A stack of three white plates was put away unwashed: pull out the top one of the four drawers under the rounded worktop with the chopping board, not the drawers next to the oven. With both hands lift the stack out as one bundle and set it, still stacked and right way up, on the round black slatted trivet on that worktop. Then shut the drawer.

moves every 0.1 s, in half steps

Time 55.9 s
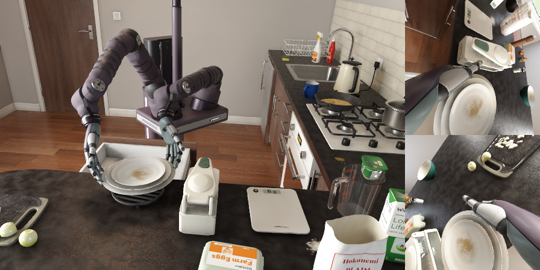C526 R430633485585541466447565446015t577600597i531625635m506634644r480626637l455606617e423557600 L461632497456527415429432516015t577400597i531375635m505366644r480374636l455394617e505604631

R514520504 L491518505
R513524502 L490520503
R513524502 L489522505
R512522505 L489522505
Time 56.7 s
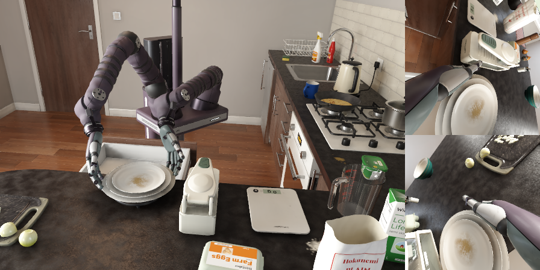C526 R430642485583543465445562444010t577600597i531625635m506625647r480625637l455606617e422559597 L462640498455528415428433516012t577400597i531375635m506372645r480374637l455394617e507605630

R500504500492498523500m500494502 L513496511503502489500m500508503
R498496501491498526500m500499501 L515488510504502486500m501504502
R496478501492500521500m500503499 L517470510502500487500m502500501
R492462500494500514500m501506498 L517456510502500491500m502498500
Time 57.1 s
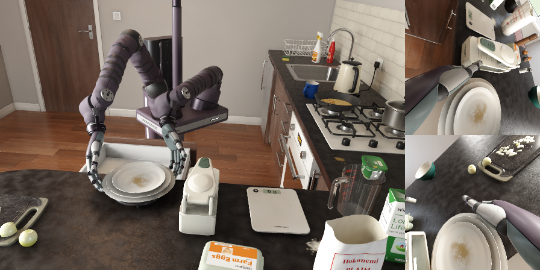C526 R429643484577553464438551441009t577600597i531625635m505623648r480625637l455606617e425557599 L464640499457533416424437515011t577400597i531375635m504374647r480374637l455394617e507604631

R491454498m501506498 L513450509m503499499
R494460500m501506498 L509460508501500498500m501496498
R496474499m500506497 L505478505m500493497
Rm500505498 Lm499494498
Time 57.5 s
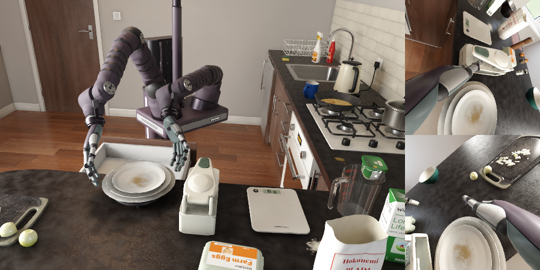C526 R428636484575554463436549440013t577600597i531625635m506631645r480625637l455606617e426556601 L466633499458534416422439514013t577400597i531375635m507369645r480374637l455394617e507601631

R499494502 L501494504m499497498
hold
hold
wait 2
L500498506
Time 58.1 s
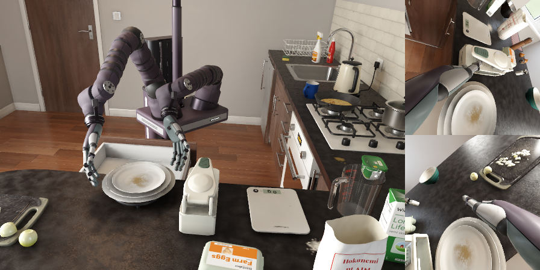C526 R428636483575554463436549440015t577600597i531625635m506634644r480625637l455606617e426555601 L466632499458534416422439514015t577400597i531375635m506367643r480374637l455394617e507601631

R502498501 L500496506
hold
hold
hold
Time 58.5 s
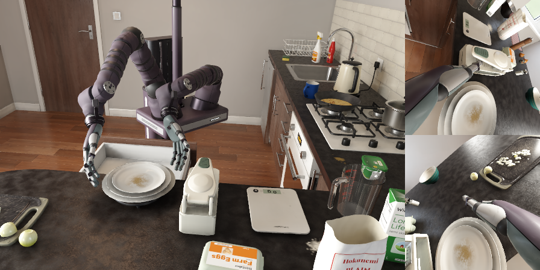C526 R428636483576554463436549440015t577600597i531625635m506634644r480625637l455606617e426556601 L466632499458534416422439514015t577400597i531375635m506367643r480374637l455394617e508600631

R499496511498506499500 L500498515501506496500
R495494520497510497500 L501500525504514493500
R490492530496518493500 L503500539507524488500
R486492537497524490500 L504500551510532483500
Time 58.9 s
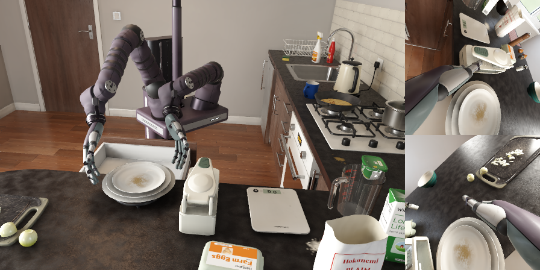C526 R427635486574552457433549444015t577600597i531625635m506634644r480625637l455606617e425554604 L466633504452539421421443520015t577400597i531375635m506367643r480374637l455394617e513597632

R487496543496528487500 L503502562509538481500
R487496548494530485500 L505502569509540481500
R490496551494532485500 L507506575509542481500
R492496550493532483500 L509506581509542481500
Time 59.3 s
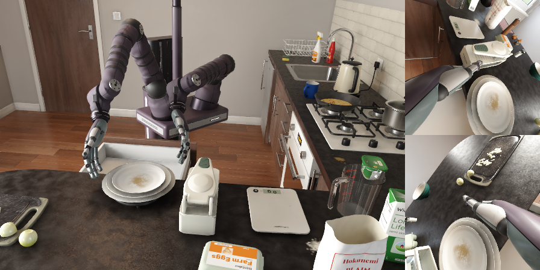C526 R424635493569544442428554456015t577600597i531625635m506634644r480625637l455606617e424549612 L466634516440549437421451536015t577400597i531375635m506367643r480374637l455394617e527589636

R496498551493532483500 L508508587509542481500
R498500552493532481500 L512510592507544479500
R503502553493534481500 L514512598505544480500
R507502552492534479500 L515514604505544482500
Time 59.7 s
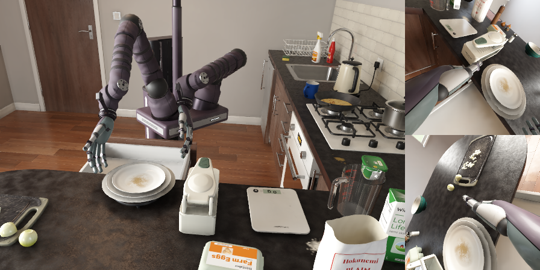C526 R423635501560533427427560468015t577600597i531625635m506634644r480625637l455606617e422545620 L468637533433559455427459555015t577400597i531375635m506367643r480374637l455394617e541583642

R510502551491534477500 L516516608503544482500
R512502551493534477500 L517518612503544482500
R516504549493532477500 L519520611501544483500
R518504547492530479500 L519520609502540485500
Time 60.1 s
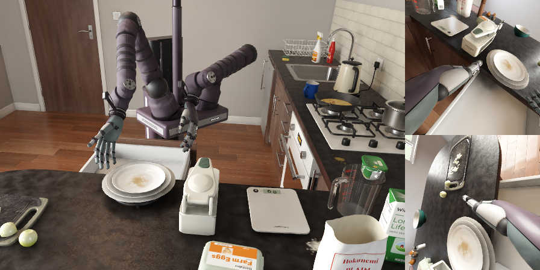C526 R425635509547522415431569479015t577600597i531625635m506634644r480625637l455606617e419543627 L471641553430567474440465572015t577400597i531375635m506367643r480374637l455394617e555579650

R517504539493524483500 L516516591501534487500
R517502529494520485500 L513512573501528489500
R514500521496516487500 L509510560502522491500
R514500521497516488500 L510510557502520493500
